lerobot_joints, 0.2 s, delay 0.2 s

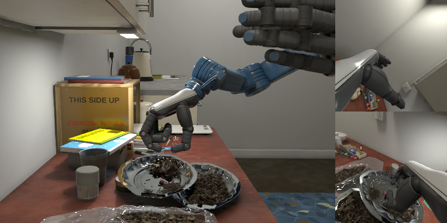R joints 56 20 -68 91 33 -58 64, 809 107 101, 3 35 -94, 98 16 10, 10, tips 25 44 155, 25 90 156, 9 62 106, -14 57 94, -30 56 85. L joints 2 16 8 138 -25 -56 115, 686 440 410, 99 -14 1, -13 -99 -10, 136, tips 21 15 175, 30 -148 177, 6 -149 178, -18 -150 173, -40 -147 146. Torso joints 333. Camera 808 941 352, 0 -99 -16, -100 0 1
{"right_j1.pos": 56.3, "right_j2.pos": 20.2, "right_j3.pos": -68.2, "right_j4.pos": 90.6, "right_j5.pos": 32.5, "right_j6.pos": -58.4, "right_j7.pos": 64.2, "right_grip.pos": 8, "right_thumb_x.pos": 24.6, "right_thumb_y.pos": 43.9, "right_thumb_z.pos": 154.7, "right_index_x.pos": 25.1, "right_index_y.pos": 89.5, "right_index_z.pos": 156.5, "right_middle_x.pos": 8.8, "right_middle_y.pos": 61.8, "right_middle_z.pos": 105.6, "right_ring_x.pos": -14.3, "right_ring_y.pos": 57.1, "right_ring_z.pos": 93.7, "right_little_x.pos": -29.9, "right_little_y.pos": 55.6, "right_little_z.pos": 84.7, "left_j1.pos": 2.2, "left_j2.pos": 16.5, "left_j3.pos": 8.4, "left_j4.pos": 137.5, "left_j5.pos": -24.5, "left_j6.pos": -55.9, "left_j7.pos": 115.5, "left_grip.pos": 100, "left_thumb_x.pos": 21.3, "left_thumb_y.pos": 15.4, "left_thumb_z.pos": 175.3, "left_index_x.pos": 29.9, "left_index_y.pos": -148.4, "left_index_z.pos": 177.0, "left_middle_x.pos": 5.7, "left_middle_y.pos": -149.0, "left_middle_z.pos": 177.9, "left_ring_x.pos": -17.8, "left_ring_y.pos": -149.8, "left_ring_z.pos": 172.6, "left_little_x.pos": -39.9, "left_little_y.pos": -147.0, "left_little_z.pos": 145.9, "t1.pos": 332.6}

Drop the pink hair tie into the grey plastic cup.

{"right_j1.pos": 57.8, "right_j2.pos": 18.5, "right_j3.pos": -69.1, "right_j4.pos": 88.6, "right_j5.pos": 34.0, "right_j6.pos": -61.6, "right_j7.pos": 62.9, "right_grip.pos": 8, "right_thumb_x.pos": 24.6, "right_thumb_y.pos": 43.9, "right_thumb_z.pos": 154.8, "right_index_x.pos": 25.0, "right_index_y.pos": 89.7, "right_index_z.pos": 156.7, "right_middle_x.pos": 8.7, "right_middle_y.pos": 61.8, "right_middle_z.pos": 105.8, "right_ring_x.pos": -14.4, "right_ring_y.pos": 57.2, "right_ring_z.pos": 93.9, "right_little_x.pos": -29.9, "right_little_y.pos": 55.7, "right_little_z.pos": 84.4, "left_j1.pos": 2.1, "left_j2.pos": 16.6, "left_j3.pos": 8.5, "left_j4.pos": 137.5, "left_j5.pos": -24.4, "left_j6.pos": -55.8, "left_j7.pos": 115.5, "left_grip.pos": 100, "left_thumb_x.pos": 21.3, "left_thumb_y.pos": 15.4, "left_thumb_z.pos": 175.3, "left_index_x.pos": 29.9, "left_index_y.pos": -148.4, "left_index_z.pos": 177.0, "left_middle_x.pos": 5.7, "left_middle_y.pos": -149.0, "left_middle_z.pos": 177.9, "left_ring_x.pos": -17.8, "left_ring_y.pos": -149.8, "left_ring_z.pos": 172.6, "left_little_x.pos": -39.9, "left_little_y.pos": -147.0, "left_little_z.pos": 145.9, "t1.pos": 332.6}
